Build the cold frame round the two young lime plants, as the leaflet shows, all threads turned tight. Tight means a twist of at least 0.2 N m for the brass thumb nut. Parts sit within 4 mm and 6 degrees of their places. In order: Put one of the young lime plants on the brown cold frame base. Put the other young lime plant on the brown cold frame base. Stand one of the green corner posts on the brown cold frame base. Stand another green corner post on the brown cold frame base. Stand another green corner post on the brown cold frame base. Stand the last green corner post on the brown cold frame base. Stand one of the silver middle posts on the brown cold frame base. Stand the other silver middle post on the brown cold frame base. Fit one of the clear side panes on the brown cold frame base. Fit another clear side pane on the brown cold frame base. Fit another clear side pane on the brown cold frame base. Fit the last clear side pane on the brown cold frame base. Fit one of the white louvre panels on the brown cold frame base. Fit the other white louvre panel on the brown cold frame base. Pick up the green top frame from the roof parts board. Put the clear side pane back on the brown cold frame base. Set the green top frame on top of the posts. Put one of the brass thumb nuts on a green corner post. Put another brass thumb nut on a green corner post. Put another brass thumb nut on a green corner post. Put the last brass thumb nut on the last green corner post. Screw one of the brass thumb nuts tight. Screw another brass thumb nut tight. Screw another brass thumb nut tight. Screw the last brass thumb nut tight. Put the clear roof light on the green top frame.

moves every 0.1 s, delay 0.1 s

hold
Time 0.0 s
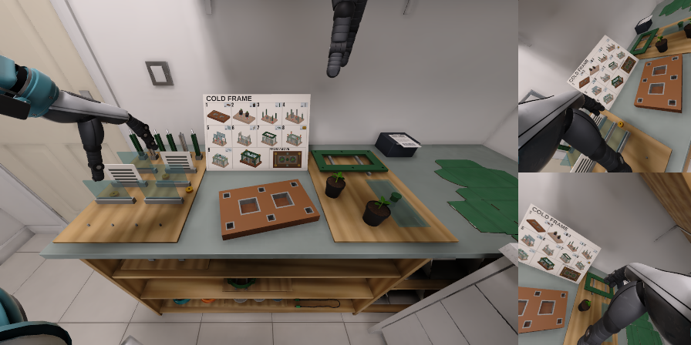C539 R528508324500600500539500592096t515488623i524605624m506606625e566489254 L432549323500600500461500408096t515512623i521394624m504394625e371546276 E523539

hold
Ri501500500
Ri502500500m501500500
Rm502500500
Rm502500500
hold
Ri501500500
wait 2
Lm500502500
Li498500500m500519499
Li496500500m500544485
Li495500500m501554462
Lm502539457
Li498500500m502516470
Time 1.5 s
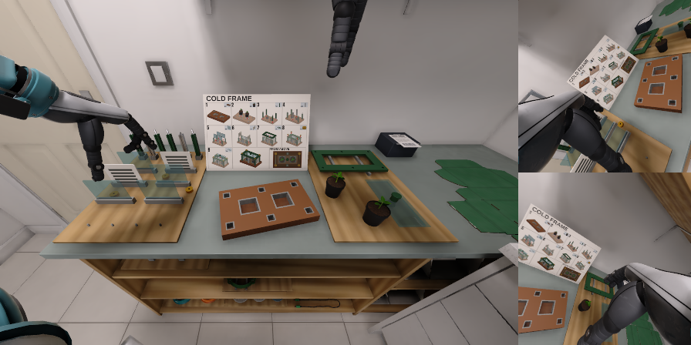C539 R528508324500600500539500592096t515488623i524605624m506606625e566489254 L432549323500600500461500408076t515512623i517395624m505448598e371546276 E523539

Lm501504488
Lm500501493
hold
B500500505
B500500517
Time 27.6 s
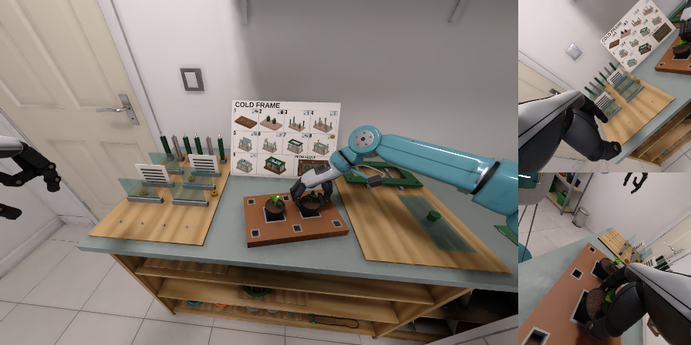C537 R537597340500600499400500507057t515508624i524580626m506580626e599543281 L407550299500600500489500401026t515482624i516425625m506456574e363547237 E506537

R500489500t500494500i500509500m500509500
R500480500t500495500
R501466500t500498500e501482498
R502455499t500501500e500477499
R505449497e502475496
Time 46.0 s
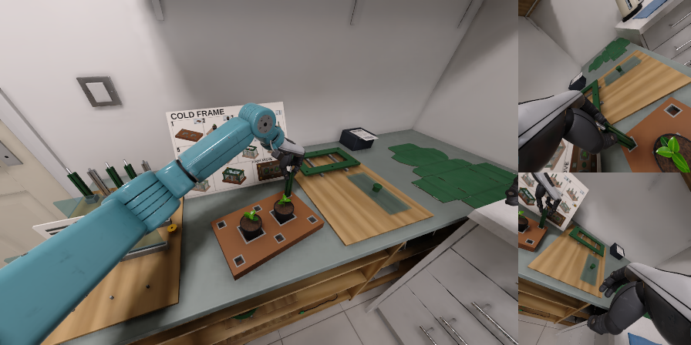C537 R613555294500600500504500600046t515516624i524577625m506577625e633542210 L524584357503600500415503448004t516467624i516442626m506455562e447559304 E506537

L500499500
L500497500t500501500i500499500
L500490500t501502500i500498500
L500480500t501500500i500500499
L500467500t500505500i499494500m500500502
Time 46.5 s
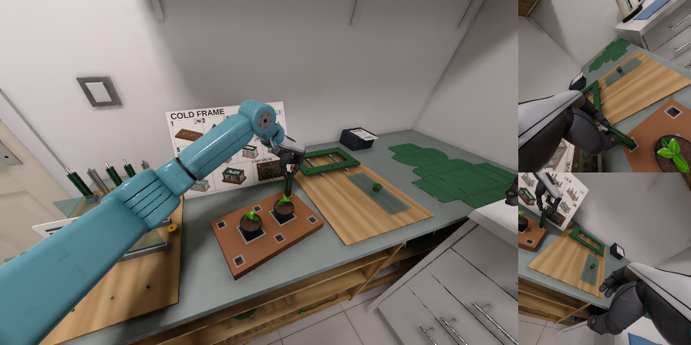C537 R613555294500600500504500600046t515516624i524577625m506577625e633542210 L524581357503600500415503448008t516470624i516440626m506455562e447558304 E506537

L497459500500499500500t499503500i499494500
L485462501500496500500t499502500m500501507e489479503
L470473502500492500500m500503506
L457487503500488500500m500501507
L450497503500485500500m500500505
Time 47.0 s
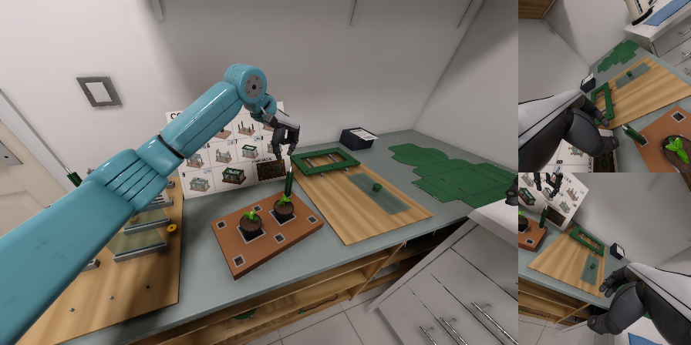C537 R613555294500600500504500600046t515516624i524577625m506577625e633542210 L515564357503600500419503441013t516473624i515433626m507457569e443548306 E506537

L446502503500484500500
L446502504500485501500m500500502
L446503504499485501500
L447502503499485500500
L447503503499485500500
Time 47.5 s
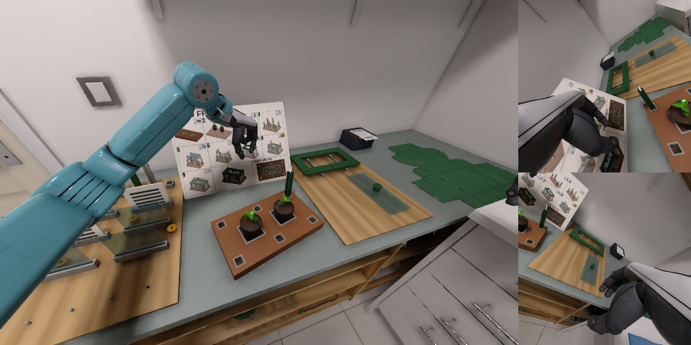C537 R613555294500600500504500600046t515516624i524577625m506577625e633542210 L487564359503600501439503421013t516473624i515433626m507457574e422553304 E506537

L447502504500485501500e465501487
L447502504500485501500e466499486
L447502503500485501500
L446502503499484501500
L447502504499484501500
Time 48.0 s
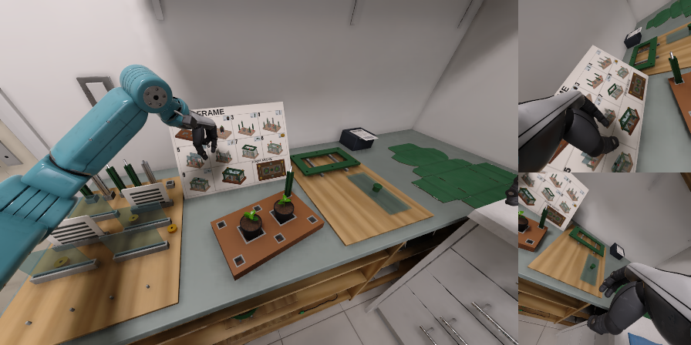C537 R613555294500600500504500600046t515516624i524577625m506577625e633542210 L459566361502600502463503407013t516473624i515433626m507457574e404555297 E506537

L447502504500485500500
L447502504500485500500
L446502503500485501500
L447502503500485501500
L447502504500486501500
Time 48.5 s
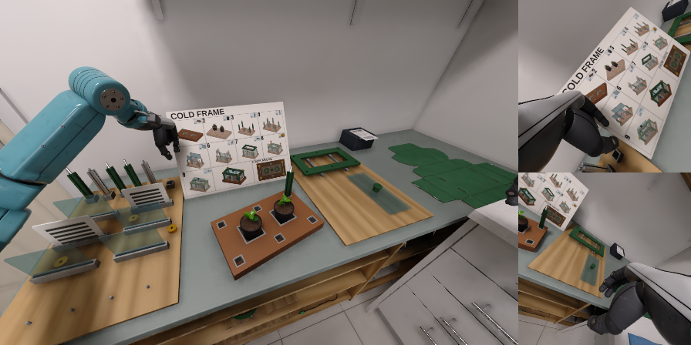C537 R613555294500600500504500600046t515516624i524577625m506577625e633542210 L430567363501600502490502401013t516473624i515433626m507457574e391555288 E506537

L447502504500487501500
L446503504500488500500e483494484
L447504503500489500500
L451504503500488501500
L457506503500486501500
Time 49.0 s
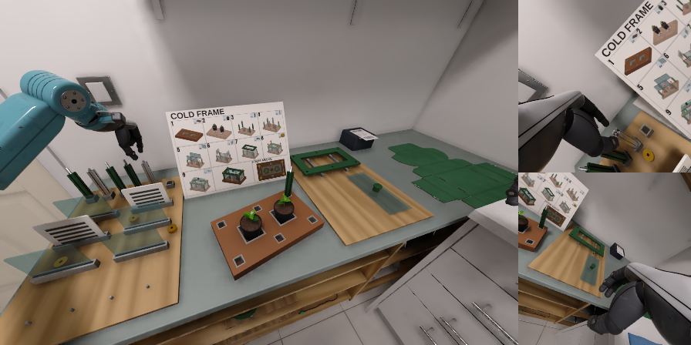C537 R613555294500600500504500600046t515516624i524577625m506577625e633542210 L402568365500600502513502401013t516473624i515433626m507457574e382553280 E506537

L470508502500487501500
L483508501501490500500
L493505500
hold
L500500500500500501500
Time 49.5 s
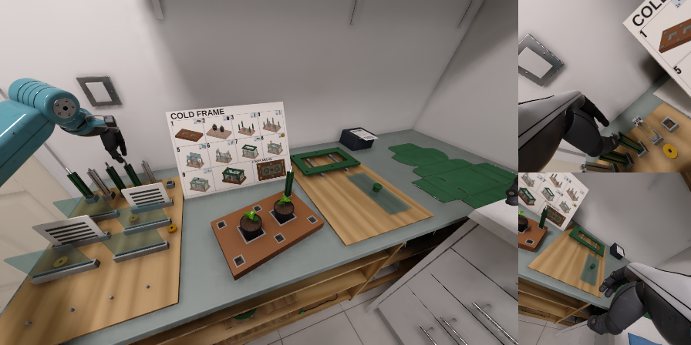C537 R613555294500600500504500600046t515516624i524577625m506577625e633542210 L391571366500600503529503404013t516473624i515433626m507457574e380554277 E506537

hold
hold
L501506500
L501513500
L500520500
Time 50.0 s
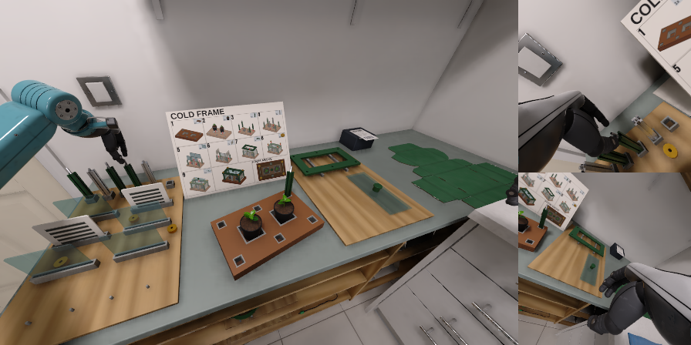C537 R613555294500600500504500600046t515516624i524577625m506577625e633542210 L391572366499600503529503404013t516473624i515433626m507457574e380554277 E506537

L500523500t499497500i500504500
L500520500t500495500i501506500
L500515500t500495500i501506500
L500508500t500496500i501506500
Lt499496500i500506500
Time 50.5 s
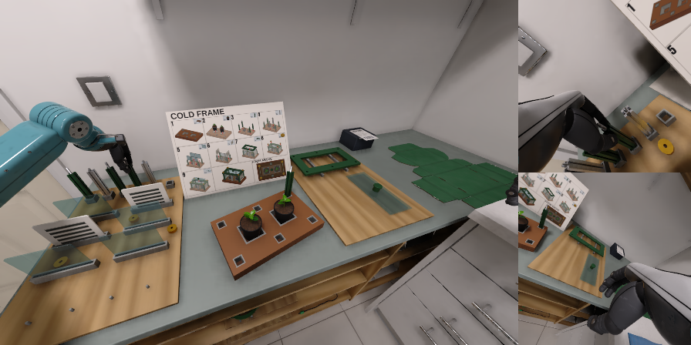C537 R613555294500600500504500600046t515516624i524577625m506577625e633541210 L391582366499600503529503404005t516468624i516439626m507457574e378557275 E506537

Lt500497499i500504499
Lt501491497i501509496m500499498
Lt502485495i503514494m500500497
Lt502484495m500500497
Li503515495m500500497
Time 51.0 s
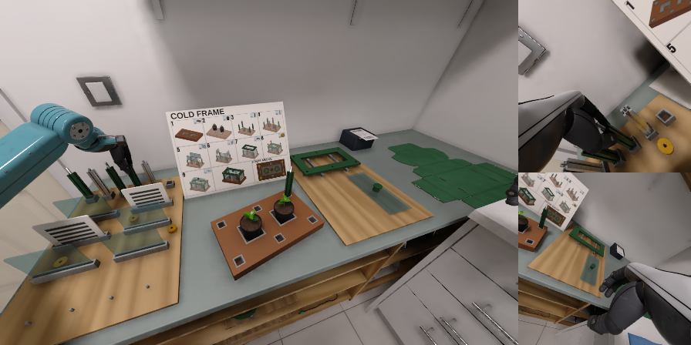C537 R613555294500600500504500600046t515516624i524577625m506577625e633542210 L391583366499600503529503404003t515467624i516442625m507457572e378558275 E506537

L500495500i502515495m500500497
L500486500m500500497
L502473499m500500497
L504460498
L511454495499501500500m500500497
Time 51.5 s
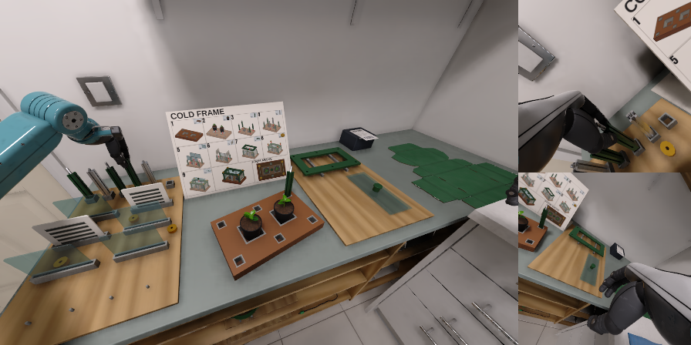C537 R613555294500600500504500600046t515516624i524577625m506577625e633541210 L391577366499600503529503404003t515467624i517442626m507456567e379556276 E506537

L520454490499503500500
L531461485500508500500e503485506
L539471480500512500500m500499498
L544481477500515500500
L547490477499515500500
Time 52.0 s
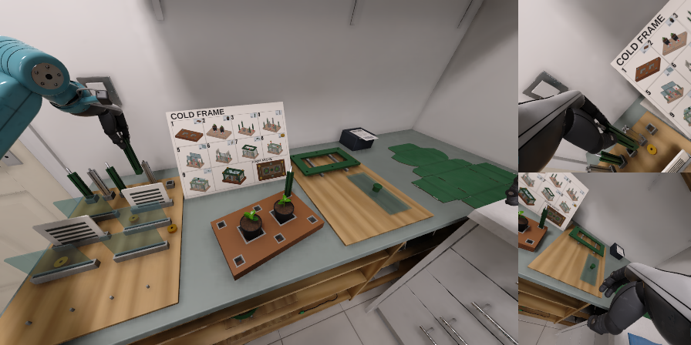C537 R613555294500600500504500600046t515516624i524577625m506577625e633542210 L406555359499600503516503401003t515467624i517442626m507456564e381549280 E506537

L549496477499514500500
L550499476499514499500
L550500476500514499500
L550500477500514499500
L551500479499514499500
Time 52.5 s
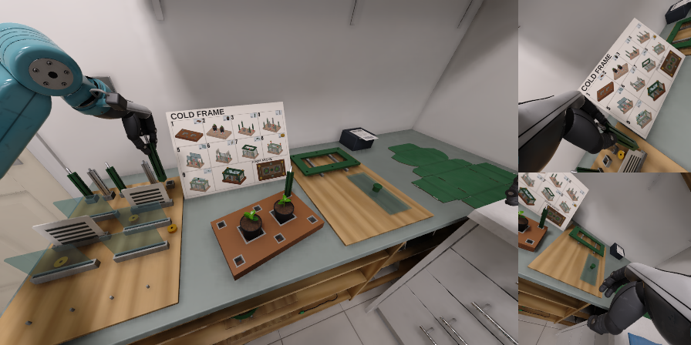C537 R613555294500600500504500600046t515516624i524577625m506577625e633541210 L432553346500600503491503400003t515467624i517442626m507455563e384550283 E506537

L551500480499514500500e517498516
L552501482499514500500e516491515
L552500484500514499500e519491516
L553500486500514499500e525496519
L553500488500514499500t503484495
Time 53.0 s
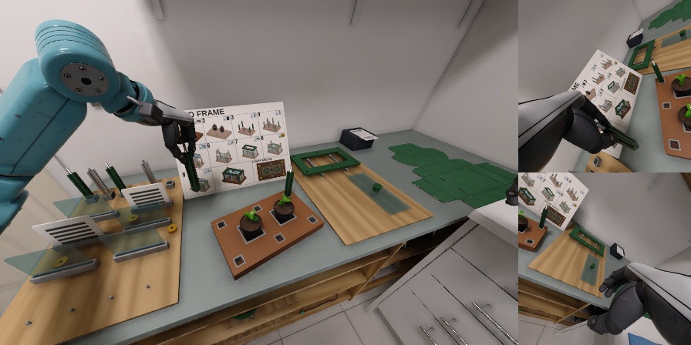C537 R613555294500600500504500600046t515516624i524577625m506577625e633541210 L459553336501600503466503406003t515467624i517442626m507455563e393548291 E506537

L554500490499514500500
L554499492500514500500
L554500494500514499500
L554500495500514499500
L554500497500514500500
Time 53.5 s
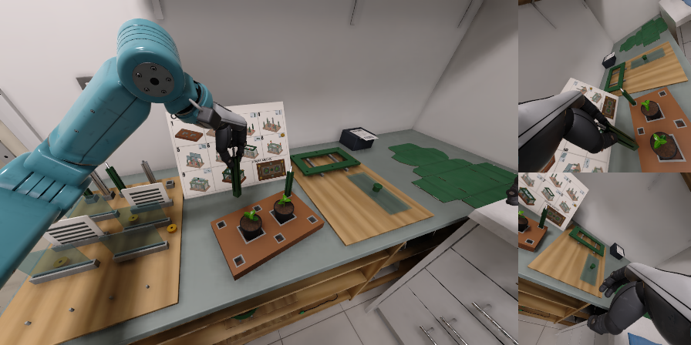C537 R613555294500600500504500600046t515516624i524577625m506577625e633541210 L485553332501600502445502416003t516467624i517442626m507455563e411547301 E506537

L555499498500514499500
L554500499500513499500
L554500500500513499500
L554500500501514499500
L555501500501514499500
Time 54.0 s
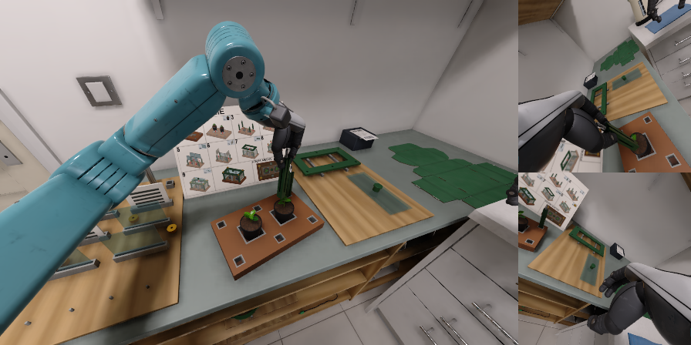C537 R613555294500600500504500600046t515516624i524577625m506577625e633541210 L516553330502600501425502434003t516467624i517442626m507455563e434545306 E506537

L550510500501513499500
L542524500500511499500
L529537500500507499500e516516497
L516544501
L505541501501501500500
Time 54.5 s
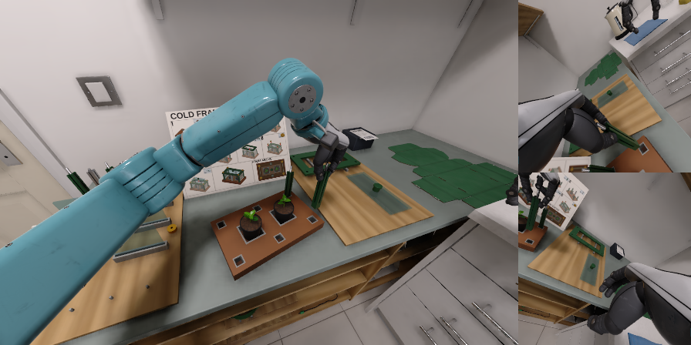C537 R613555294500600500504500600046t515516624i524577625m506577625e633542210 L538565330502600501414502450003t516467624i517442626m507455563e452547305 E506537

L501531500
L500518500
L499508500
L499502500
hold
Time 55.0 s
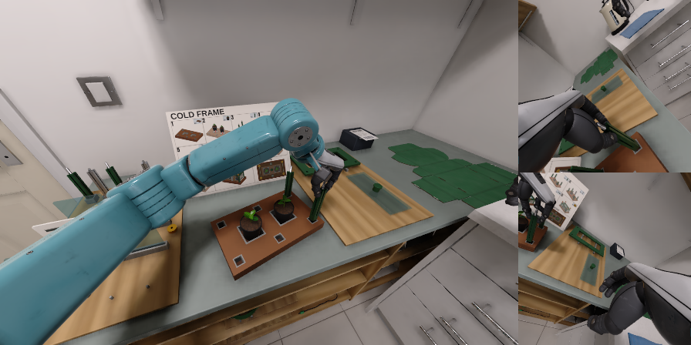C537 R613555294500600500504500600046t515516624i524577625m506577625e633542210 L539576330502600501413502450003t516467624i517442626m507455563e450555304 E506537

hold
L500501501500499499500
L499503502500499498500
L499504502500499498500
L499505501
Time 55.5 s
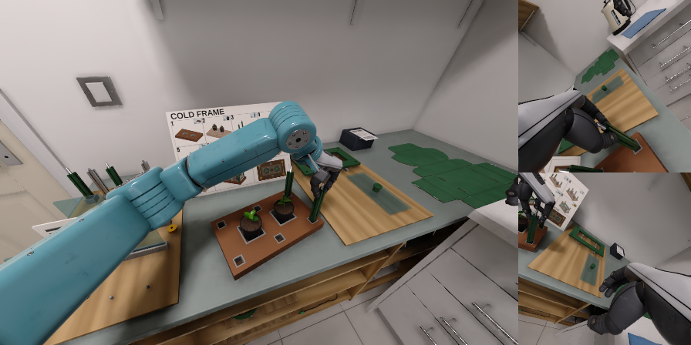C537 R613555294500600500504500600046t515516624i524577625m506577625e633542210 L538577331503600501414504449003t516467624i517442626m507455563e450556304 E506537

L500505500
L500506500
L500506500
L500506500
L500505500
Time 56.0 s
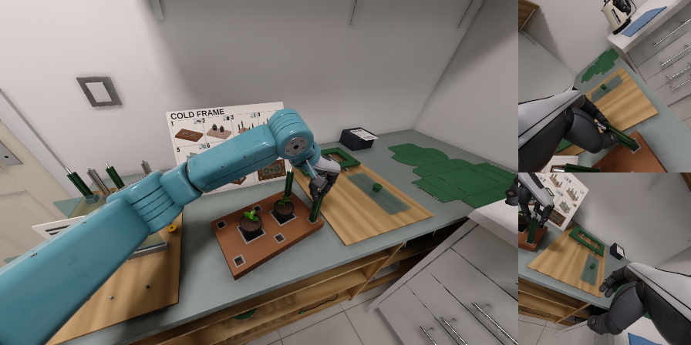C537 R613555294500600500504500600046t515516624i524577625m506577625e633542210 L538580331504600502414504449003t516467624i517442626m507455563e449558304 E506537

L500505500
L500506500
L500506500
L500504500
hold
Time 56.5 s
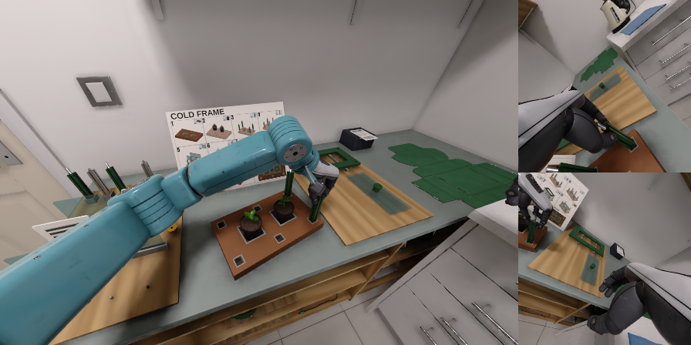C537 R613555294500600500504500600046t515516624i524577625m506577625e633542210 L539583331504600502414504449003t516467624i517442626m507455563e449560304 E506537

hold
Lt501490497i501510496
L500500500t500497499i500503499
L500499500t500501500i500499500
L500497500t500501500i500499500
L500490500t500502500i500498500
L500480500t500499500i500501500
L500466500t500503500i500497500
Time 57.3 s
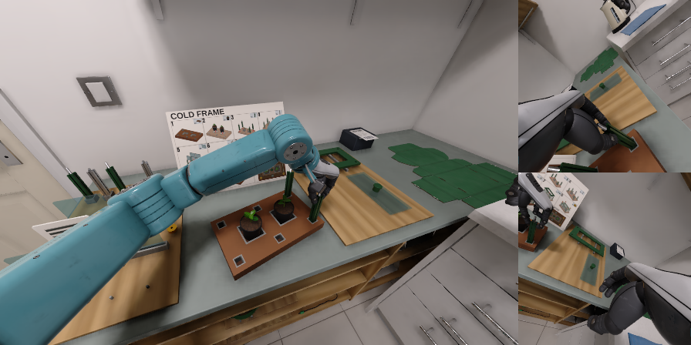C537 R613555294500600500504500600046t515516624i524577625m506577625e633541210 L538581331504600501414504449007t516469624i516439626m507455563e449559304 E506537

L496457501500499500500t500504500i500494500m500501505
L481463504500495500500i499495500m500501504
L464476507499491500500m500502505e474488504
L452489509499489500500t499501500m499500506e462496503
L448497510500488500500
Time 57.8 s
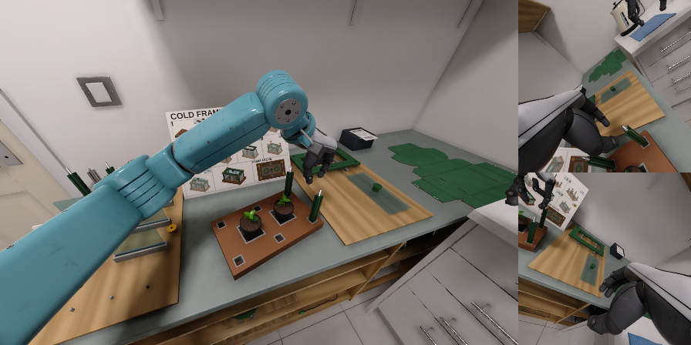C537 R613555294500600500504500600046t515516624i524577625m506577625e633542210 L531565333504600501418504443012t516473624i516434626m507457568e445550306 E506537

L447502510500487501500m500499504
L446502511500487501500
L446502511499487501500m500500502
L446503510499487501500
L446502510499487501500
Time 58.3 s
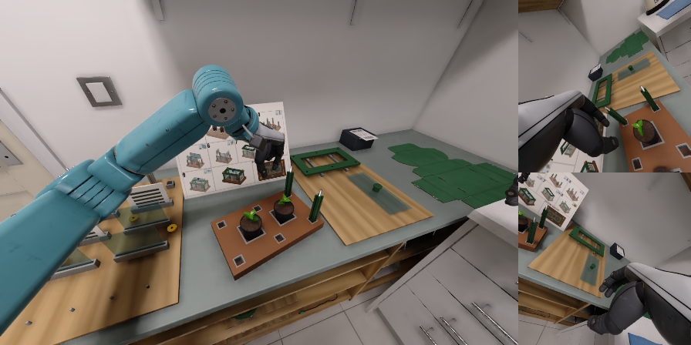C537 R613555294500600500504500600046t515516624i524577625m506577625e633542210 L503564338504600502433504426013t515473624i515434626m506457574e423553304 E506537

L446502510500487501500
L446501511500487500500
L447502511499487500500e464499483
L447502510499487501500
L446502510500487501500
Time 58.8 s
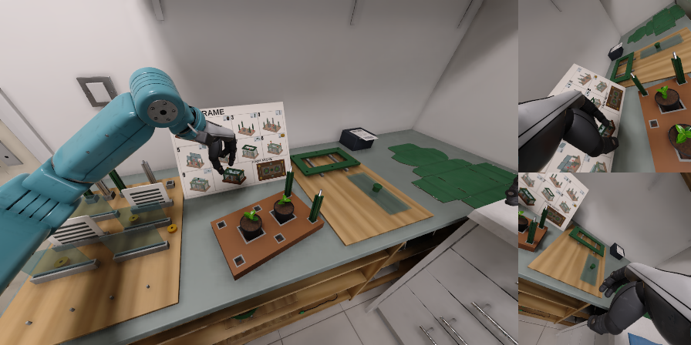C537 R613555294500600500504500600046t515516624i524577625m506577625e633542210 L474565344503600502453504412013t515473624i515434626m506457574e403555297 E506537

L446502510500487501500
L446501511500487501500
L446501511500487501500
L446502511500487501500
L446502511500487500500
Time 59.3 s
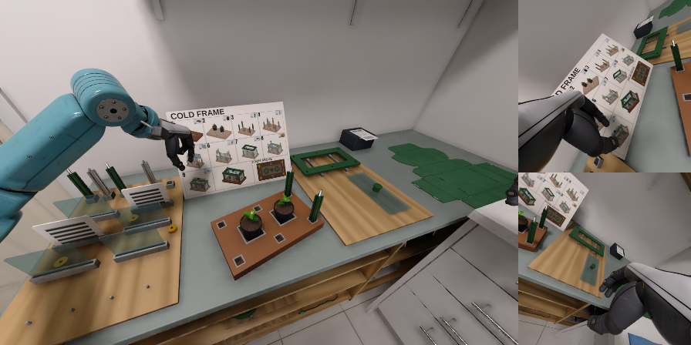C537 R613555294500600500504500600046t515516624i524577625m506577625e633542210 L446566349501600503475503403013t515473624i515434626m506457574e388554286 E506537

L447502510500487500500
L447501510500487501500
L446502510500487501500e486493484
L446502511500488500500e487493484
L446501511500489500500
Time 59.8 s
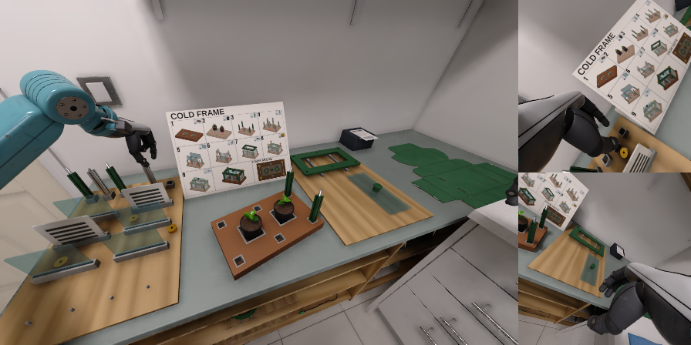C537 R613555294500600500504500600046t515516624i524577625m506577625e633542210 L417567355500600503498503400013t515473624i515434626m506457574e378552276 E506537

L446502510500490501500
L447503510500491501500
L450504510500490501500
L454505509500488500500
L467507507501489500500
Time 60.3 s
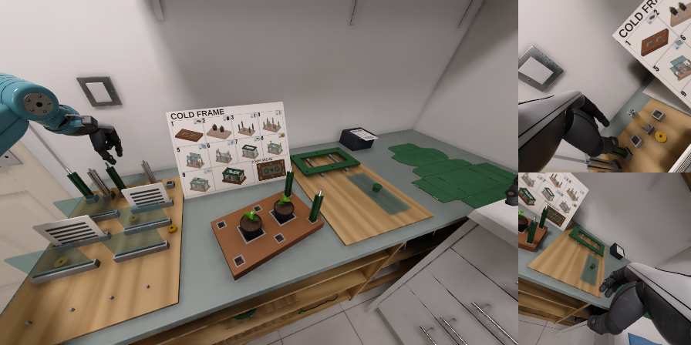C537 R613555294500600500504500600046t515516624i524577625m506577625e633542210 L389568360500600502517502401013t515473624i515434626m506457574e375550272 E506537

L481509504501491501500
L492506502500495501500
hold
hold
hold
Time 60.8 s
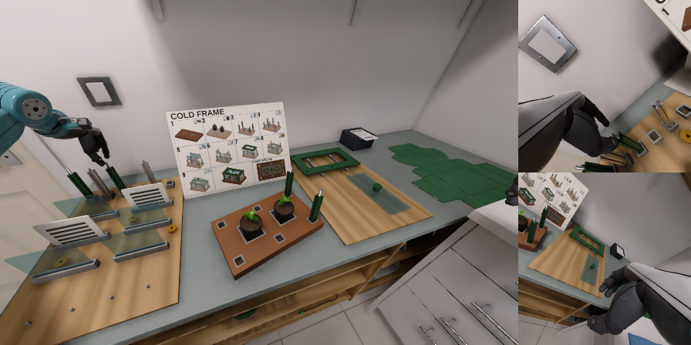C537 R613555294500600500504500600046t515516624i524577625m506577625e633542210 L379571363500600502529502404013t515473624i515434626m506457574e375551272 E506537

hold
L500507500
L500513499
L500520499
L500522499t500497500i500504500
L500520499t500495500i500506500
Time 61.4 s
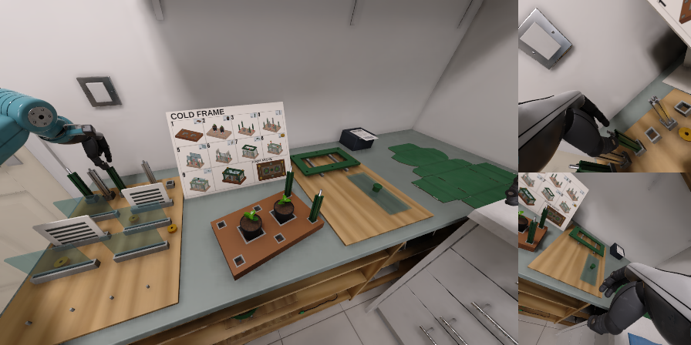C537 R613555294500600500504500600046t515516624i524577625m506577625e633542210 L379575362499600502529502404013t515473624i515434626m506457574e374552270 E506537

L500515500t500495500i500507500
L501508500t500495500i501507500
Lt500495500i501507500
L500500500t500496499i501506498
Lt501491497i502511496m500500497
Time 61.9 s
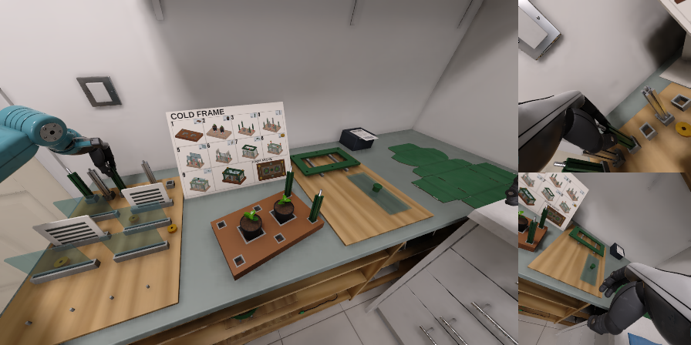C537 R613555294500600500504500600046t515516624i524577625m506577625e633542210 L380583362499600502529502404005t515468625i516441627m506457574e374554268 E506537

Lt502484494i503516493
Lm500500497
Lm500500497
L500495500m500500497
L500486500m500500497
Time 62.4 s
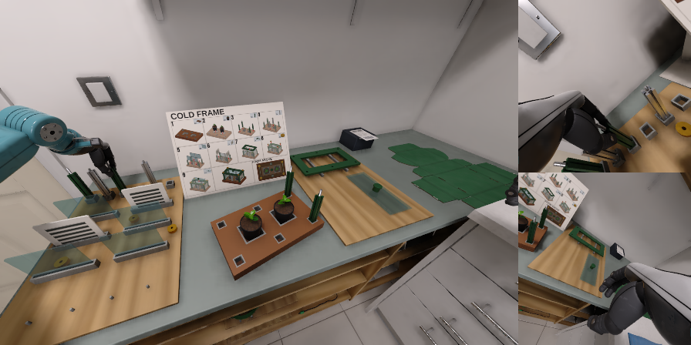C537 R613555294500600500504500600046t515516624i524577625m506577625e633542210 L379583362499600502529502404003t515467624i517442626m506456571e374554268 E506537

L501473500m500500497
L504461499
L511455496500499500500m500500497e504485509
L520455492
L531461488500498500500m500500497
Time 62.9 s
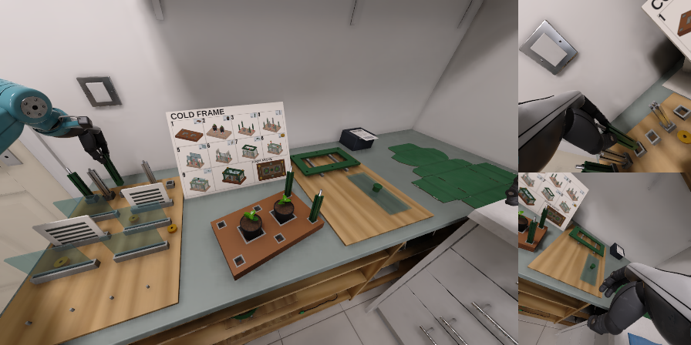C537 R613555294500600500504500600046t515516624i524577625m506577625e633542210 L382568362499600502529502404003t515467624i517442626m506456566e375550272 E506537

L540471485500497500500
L546481483500496500500
L548488481499496500500t503485495m500499499
L550494481499496500500
L551498481499496500500e512499515
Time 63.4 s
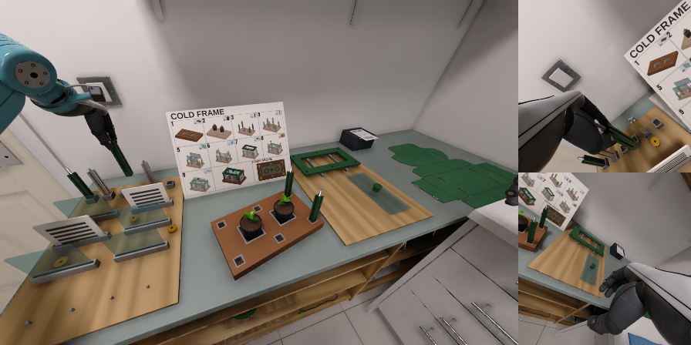C537 R613555294500600500504500600046t515516624i524577625m506577625e633542210 L400554354499600503534503406003t515467624i517442626m506456563e379547277 E506537

L551500481499497499500e512491514
L551501481499497499500e511486513
L551501480500497500500e515479515
L551501480499497500500e517478516
L551500481499497499500e520477517
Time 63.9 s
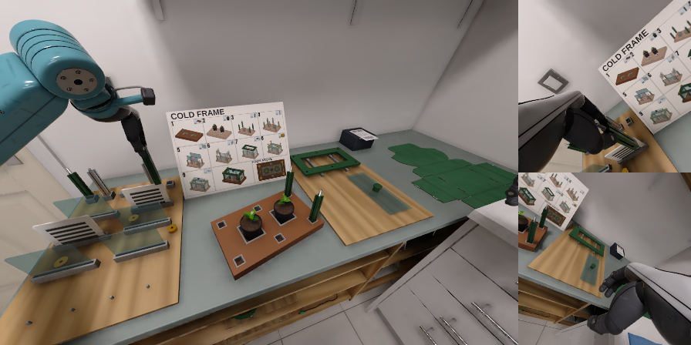C537 R613555294500600500504500600046t515516624i524577625m506577625e633542210 L429553343498600503541503409004t516467624i517442626m506455563e385541285 E506537

L550501481499497499500e524473517
L550503481499496500500e527469516
L550507481500496500500e531472516
L547515482500496499500e531477514
L543524483500497499500e531478511
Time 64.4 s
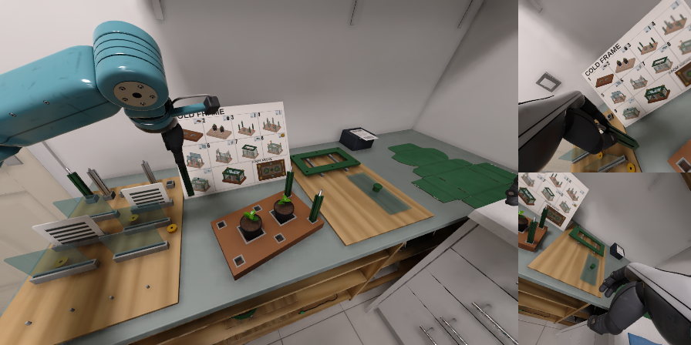C537 R613555294500600500504500600046t515516624i524577625m506577625e633541210 L455555333498600503547503412004t516467624i517442626m506455563e399527294 E506537

L535533486499497499500e527481508
L525539490e521485506
L514537495e514492504
L506528498e508492500
L501516499e502495499
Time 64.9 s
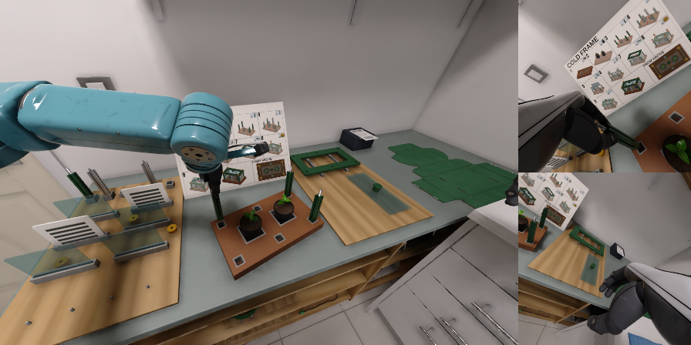C537 R613555294500600500504500600046t515516624i524577625m506577625e633541210 L471572326498600502550503414004t516467624i517442626m506455563e412518298 E506537

L500506499e501497499
hold
hold
L500500500
hold
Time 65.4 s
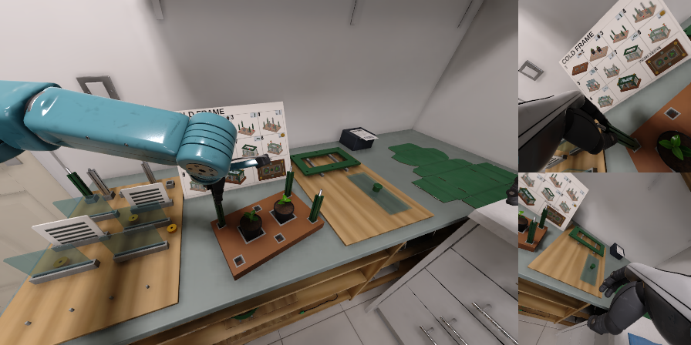C537 R613555294500600500504500600046t515516624i524577625m506577625e633541210 L472576326499600502550502414004t516467624i517442626m506455563e413517297 E506537

L499501501501499501500
L497502501501497501500
L498504500501498501500
L499505500
L500506500
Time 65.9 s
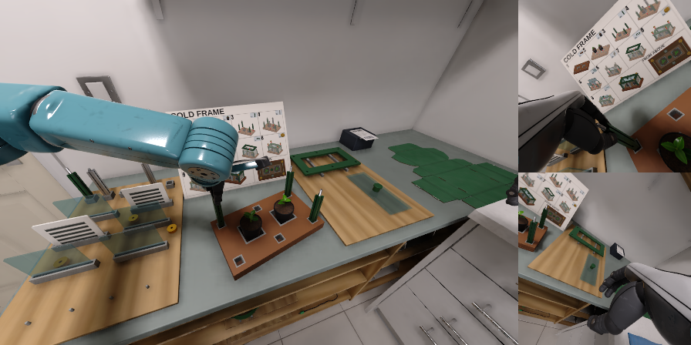C537 R613555294500600500504500600046t515516624i524577625m506577625e633541210 L471577326498600503552504415004t516467624i517442626m506455563e414517298 E506537

L500506500
L500506500
L500506500
L500506500
L500505500
